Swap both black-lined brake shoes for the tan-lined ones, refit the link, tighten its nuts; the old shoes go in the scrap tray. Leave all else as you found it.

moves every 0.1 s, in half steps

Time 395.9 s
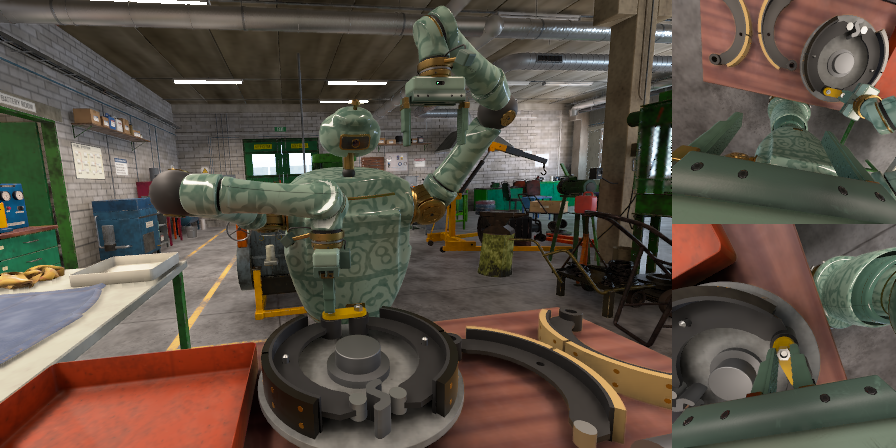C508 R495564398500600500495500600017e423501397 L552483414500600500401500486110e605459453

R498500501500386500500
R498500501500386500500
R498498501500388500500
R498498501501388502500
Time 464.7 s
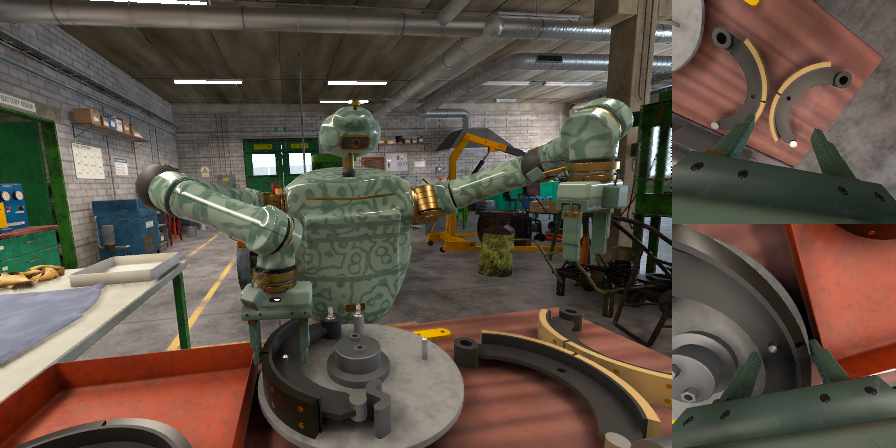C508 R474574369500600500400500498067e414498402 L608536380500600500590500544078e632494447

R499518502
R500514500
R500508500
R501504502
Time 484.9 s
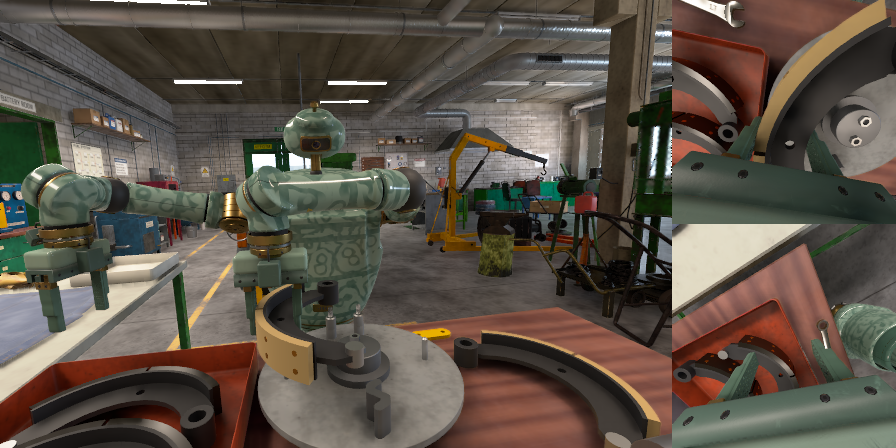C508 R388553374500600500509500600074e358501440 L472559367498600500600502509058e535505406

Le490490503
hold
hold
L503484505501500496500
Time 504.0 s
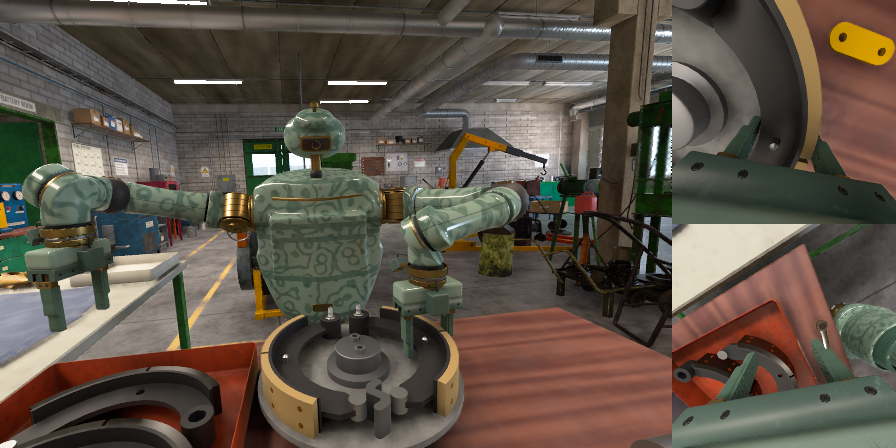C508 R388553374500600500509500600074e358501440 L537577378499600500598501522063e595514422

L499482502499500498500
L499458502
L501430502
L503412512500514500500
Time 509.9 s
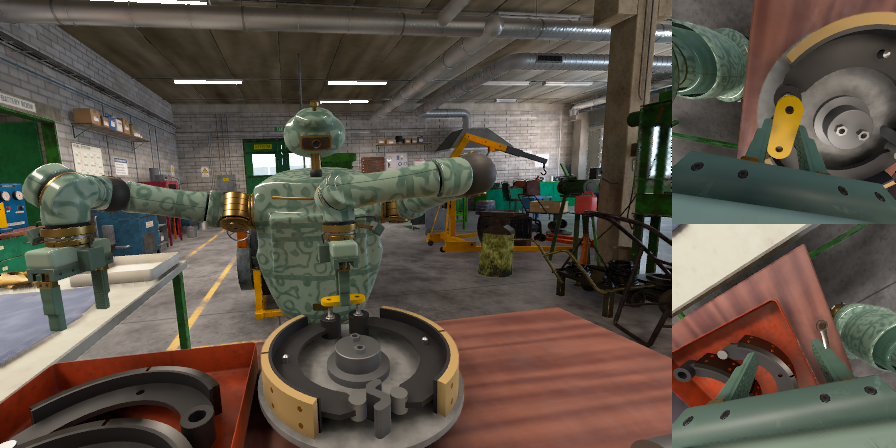C508 R388553374500600500509500600074e358501440 L500560399500600500515500401033e572499411

hold
L501500502
L501502504
L503506503
L503508503
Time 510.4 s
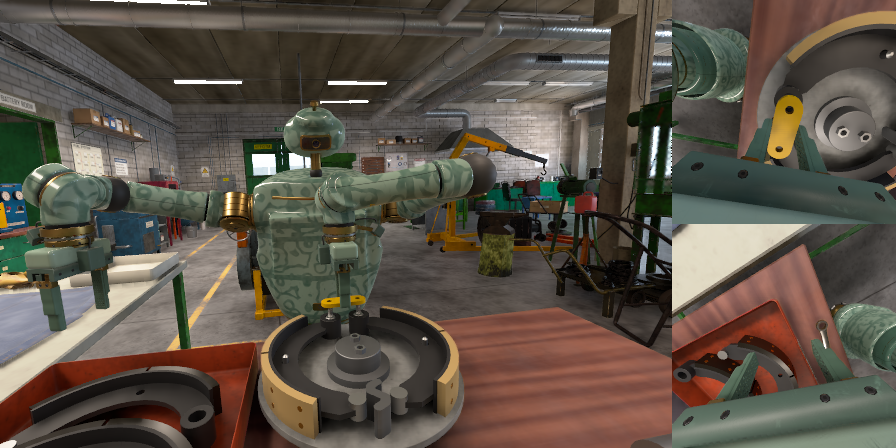C508 R388553374500600500509500600074e358501440 L500561400500600500515500401033e572499411

L503508503
L501508502
L500508500
L500508500
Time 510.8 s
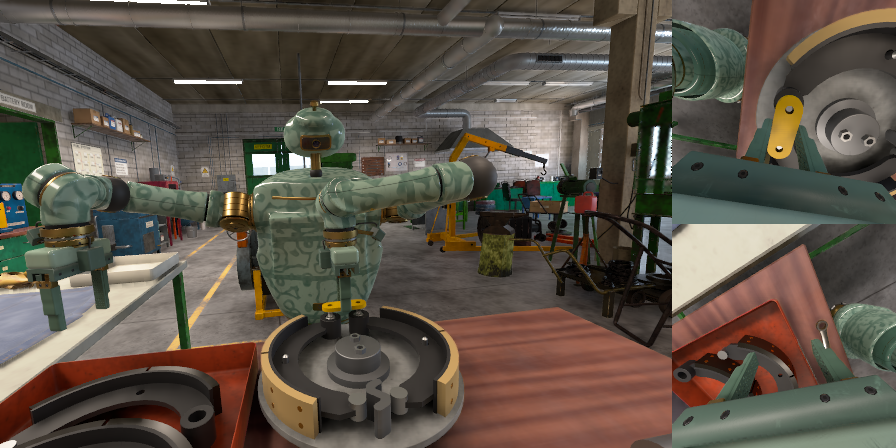C508 R388553374500600500509500600074e358501440 L501564400500600500515500401033e572501411

L501508502
L501510502
L501510502
L501508502
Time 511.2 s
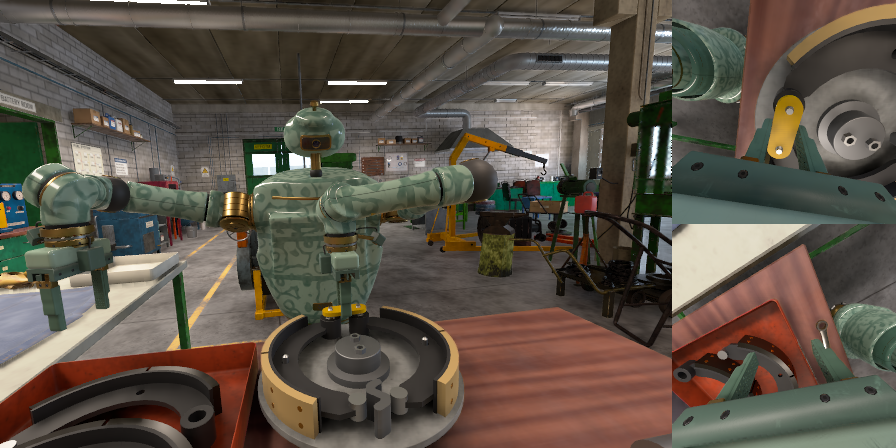C508 R388553374500600500509500600074e358501440 L501566400500600500515500401033e572502411

L501508502
L501508502
L500508500
hold
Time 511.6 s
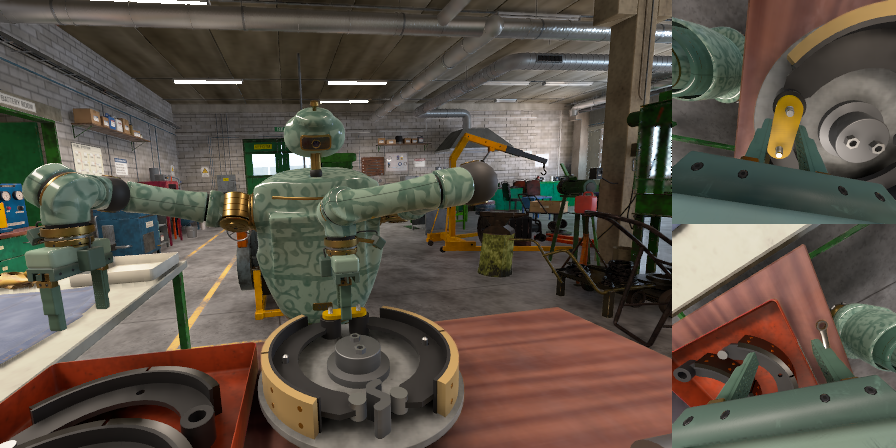C508 R388553374500600500509500600074e358501440 L501568400500600500515500401033e573503410

L501498502500500500500
hold
hold
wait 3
L500498500500500500513
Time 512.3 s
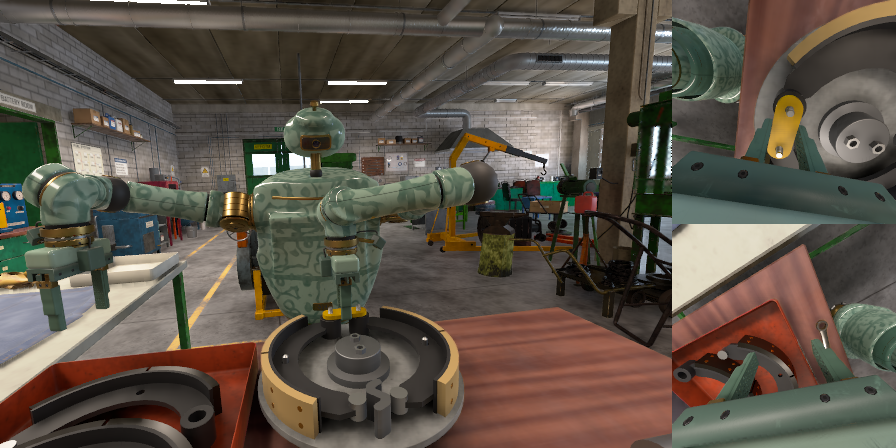C508 R388553374500600500509500600074e358501440 L501568400500600500515500401033e573503410

hold
hold
L501500502
hold
L501490502
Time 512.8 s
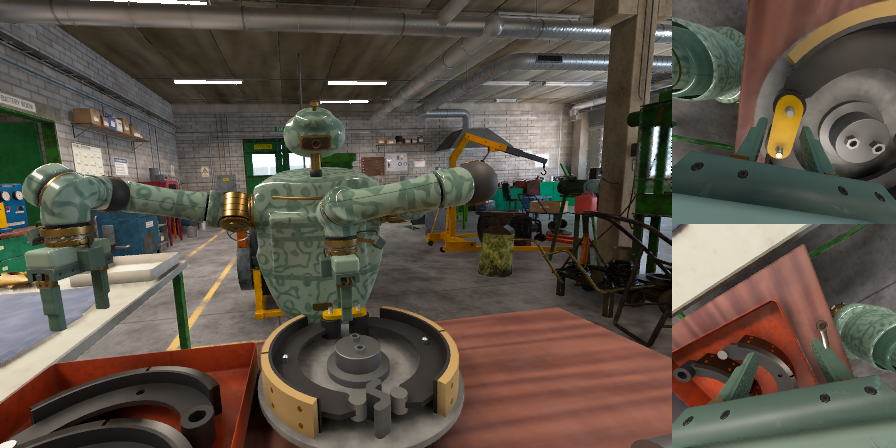C508 R388553374500600500509500600074e358501440 L501567400500600500515500401046e573503410

L500476500
L501460496498490501500
L501448489500474500497
L504458478500450500500
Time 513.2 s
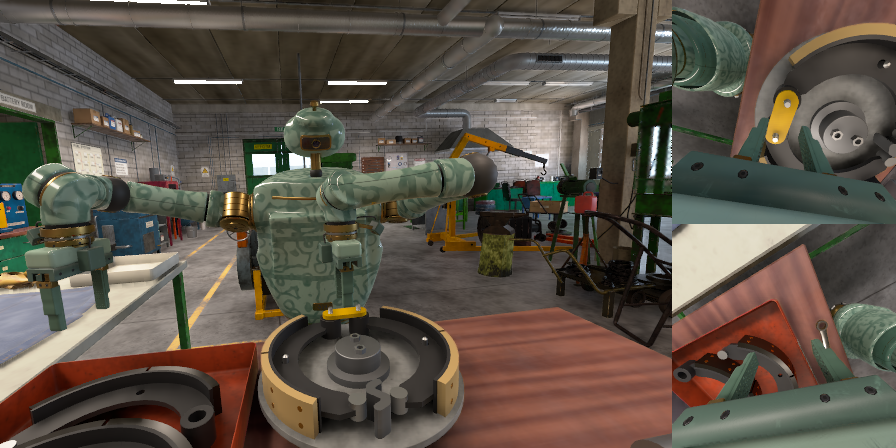C508 R388553374500600500509500600074e358501440 L501559398499600500528500404043e573499411

L507482465500428500497
L507498457500414500500
L508500454498410499500
L509498456498408499500
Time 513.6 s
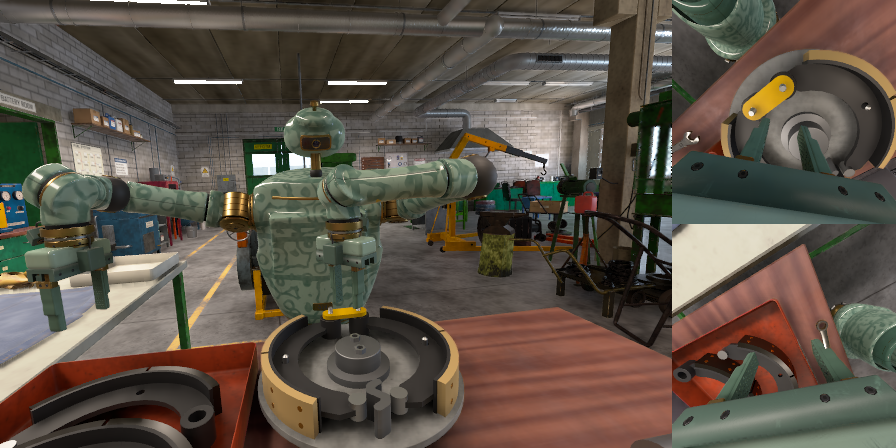C508 R388553374500600500509500600074e358501440 L502558389500600500579500439040e572500411

L508498459498408501495
L507500457500408500500
L509500456500410500497
L509500456498410499500
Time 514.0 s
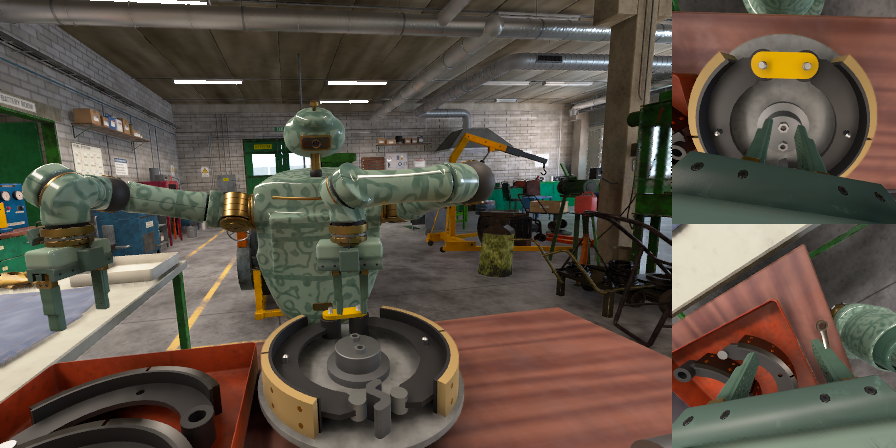C508 R388553374500600500509500600074e358501440 L504558379500600501600500503032e571503410

L509500456498408499500
L507498457498408501500
L507498457498410501496
L507506463498422499500
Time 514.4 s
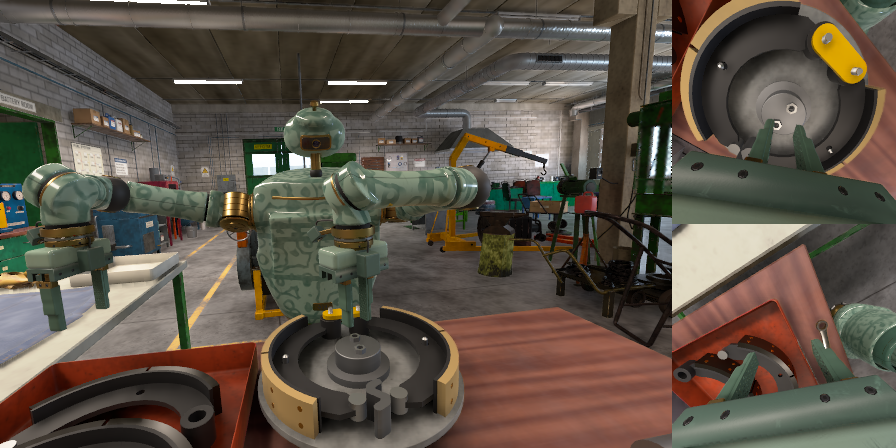C508 R388553374500600500509500600074e358501440 L505558369500600500577500564028e568506408

L506516469499436498500
L504524482500460500500
L500528494
L500520500498498501500
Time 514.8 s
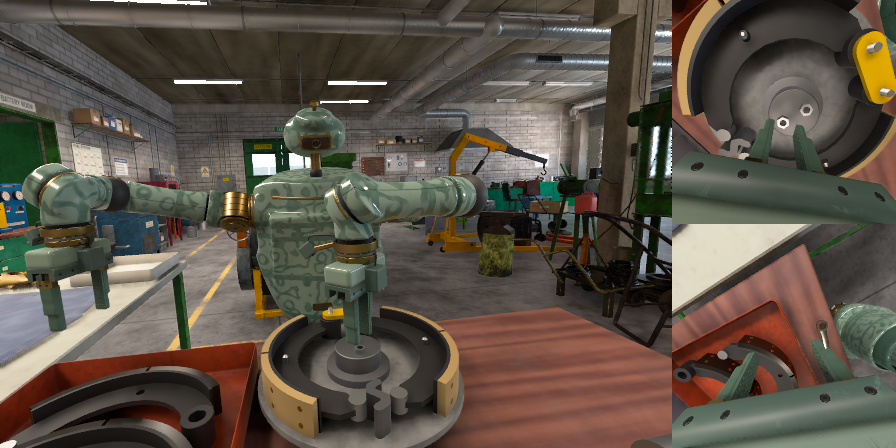C508 R388553374500600500509500600074e358501440 L506563366500600501559500581028e566509407

hold
hold
L500500500500494500500
L500502500500486500500
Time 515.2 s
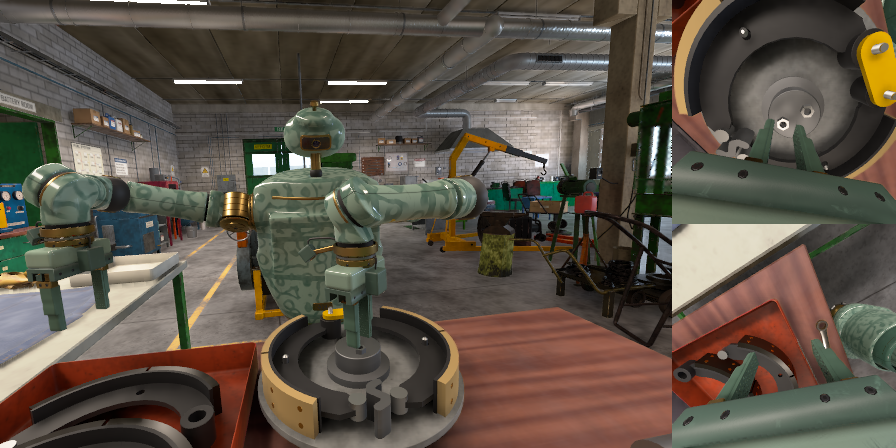C508 R388553374500600500509500600074e358501440 L506564366500600500556500583028e566510407

L500506500498474501500
L500508500498466501500
L500510500500466500500
L500512500500472500500
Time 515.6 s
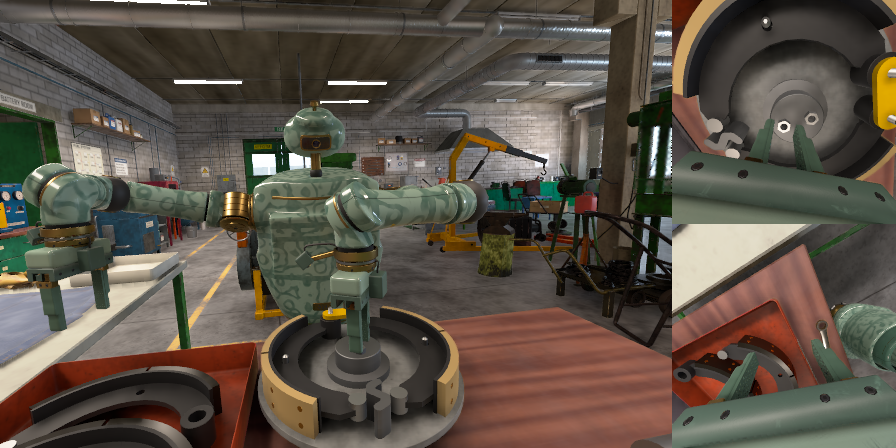C508 R388553374500600500509500600074e358501440 L506566366500600500536500593028e566512407

L500514500498484501500
L501512502
L501508502
L501502502500500500472
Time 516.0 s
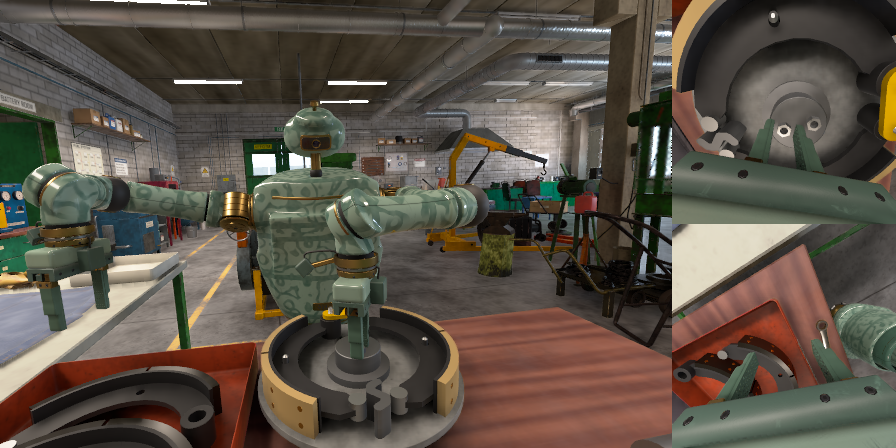C508 R388553374500600500509500600074e358501440 L506568366499600499531501595028e567514407

L500500500
hold
hold
L501498502
L499488502
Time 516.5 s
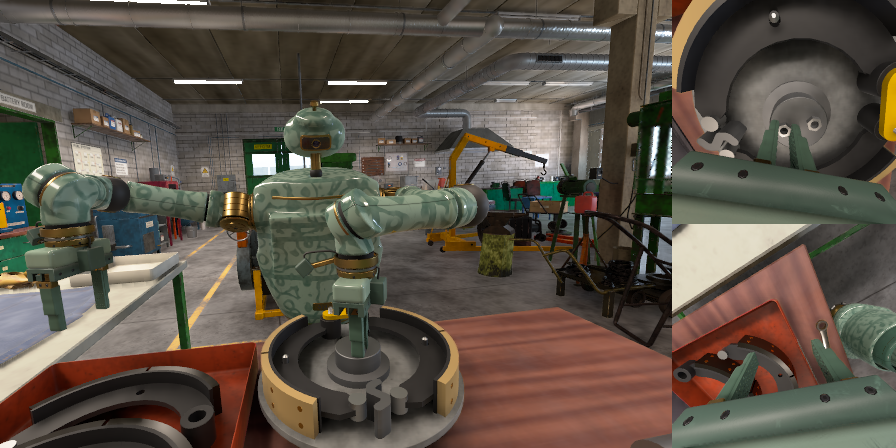C508 R388553374500600500509500600074e358501440 L506568366500600499531501595016e567514407

L499474504
L494456516500494500500
L486448535500486500500
L472464567500472500500
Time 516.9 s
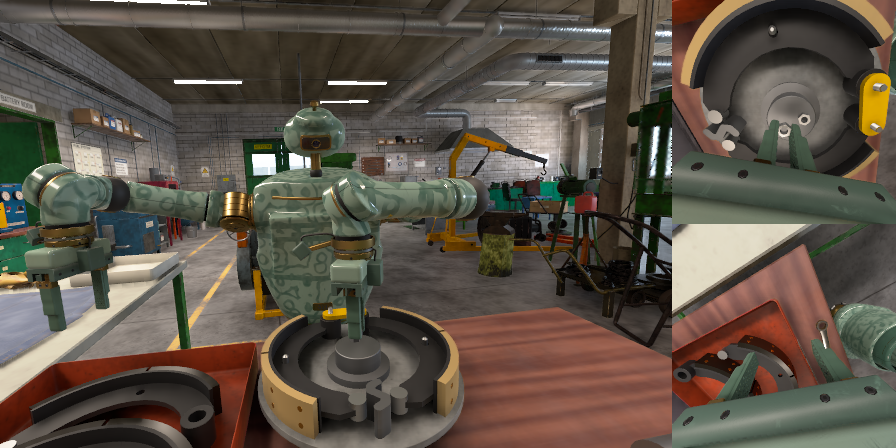C508 R388553374500600500509500600074e358501440 L504561369500600499527501596016e567510407

L461486595502462499500
L458496606502458499500
L459498602500458500500e493526496
L467500587501464502500
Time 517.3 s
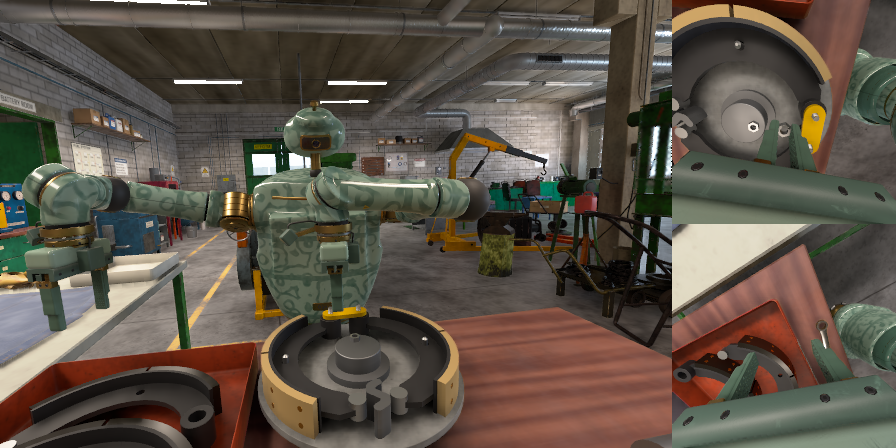C508 R388553374500600500509500600074e358501440 L496558390500600498497502600016e567513407

L474504565502474501500
L485512537502486499500
L493516514
L499512504
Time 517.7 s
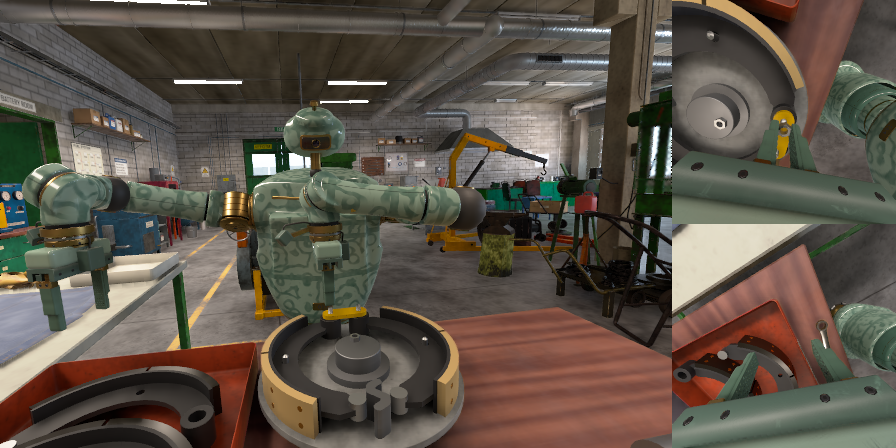C508 R388553374500600500509500600074e358501440 L493561399500600499485501599016e565516407

hold
hold
L500498500
hold
hold
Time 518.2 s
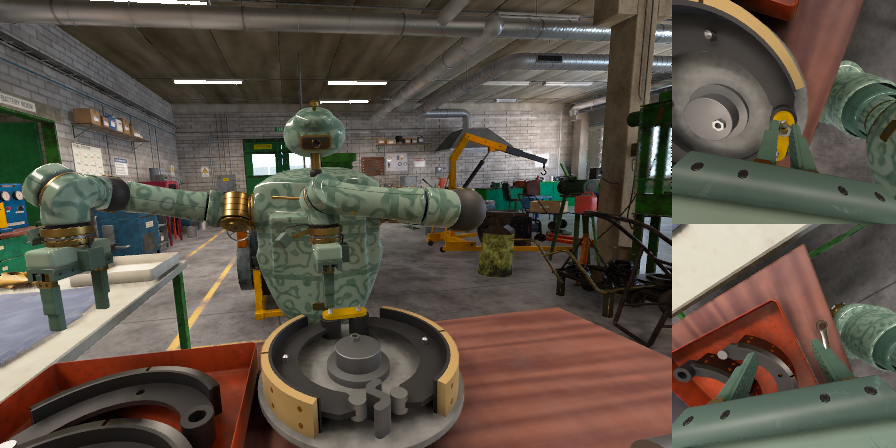C508 R388553374500600500509500600074e358501440 L493561399500600499485501599016e565517407

L500504500
L502508499502500501500
L502510499
L500510500
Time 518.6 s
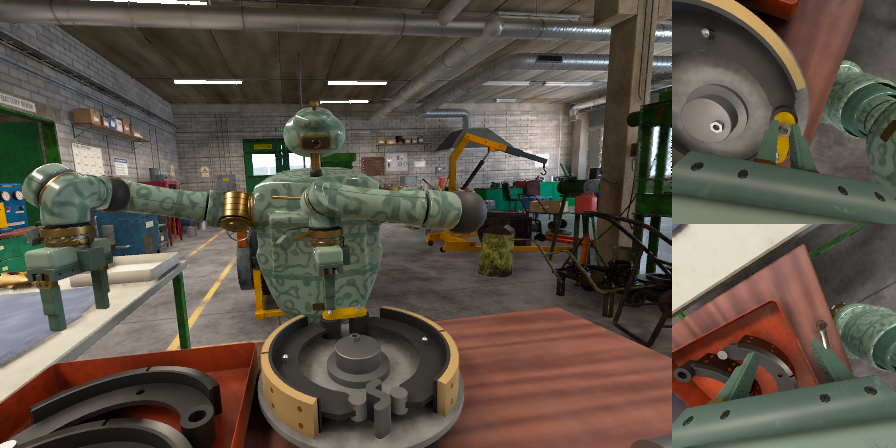C508 R388553374500600500509500600074e358501440 L493563399499600501485499599016e565518407

L501510502
L500508500500508500500
L498504501500546500500
L500504500500588500500
